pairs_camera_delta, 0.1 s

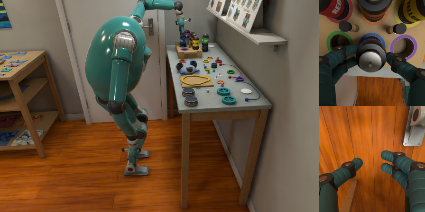R -163 388 1559, 3 86 50, -3 -50 86, 30, tips 0 -24 145, 12 23 147, -12 23 147. L 196 -571 1867, 22 82 52, 3 53 -85, 43, tips 0 30 145, 12 -30 146, -12 -30 146. Base. Camera 1435, -4 -86 -51

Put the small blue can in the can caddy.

R: position x=+0 y=+0 z=+0 grip=-1 thumb thumb_x=+0 thumb_y=+0 thumb_z=+0 index index_x=+0 index_y=+0 index_z=+0 middle middle_x=+0 middle_y=+0 middle_z=+0 | L: position x=+0 y=+4 z=+2 grip=-15 thumb thumb_x=+0 thumb_y=-16 thumb_z=-4 index index_x=+0 index_y=+13 index_z=-4 middle middle_x=+0 middle_y=+14 middle_z=-4 | base forward=+0 left=+0 turn_left=+0.0
